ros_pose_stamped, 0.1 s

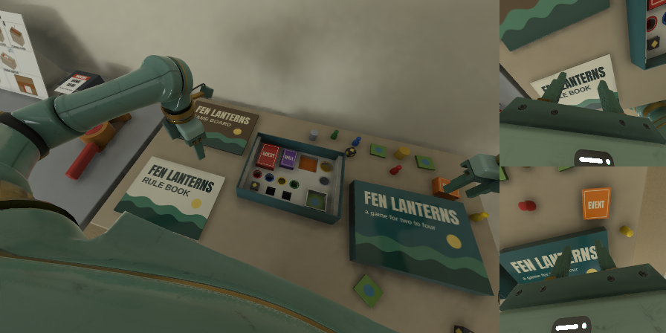R 535 -407 98, 1 -1 -100, 13 -99 1, 43. L 384 293 130, 0 0 -100, -50 -87 0, 60. Base. Camera 129 25 564, 49 20 -85, 37 -93 0
right_pose: {position: {x: 0.5346, y: -0.4074, z: 0.0977}, orientation: {x: 0.998, y: 0.063, z: 0.003, w: 0.004}}
right_gripper: {position: 0.0433}
left_pose: {position: {x: 0.3835, y: 0.2929, z: 0.1302}, orientation: {x: 0.966, y: -0.258, z: 0.000, w: 0.001}}
left_gripper: {position: 0.0599}
base: {forward: 0.0000, left: 0.0000, turn_left: 0.000}

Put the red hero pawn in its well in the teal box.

right_pose: {position: {x: 0.5345, y: -0.4071, z: 0.0979}, orientation: {x: 0.998, y: 0.063, z: 0.004, w: 0.005}}
left_pose: {position: {x: 0.3835, y: 0.2932, z: 0.1300}, orientation: {x: 0.966, y: -0.258, z: 0.000, w: 0.001}}
base: {forward: 0.0015, left: -0.0058, turn_left: 0.103}
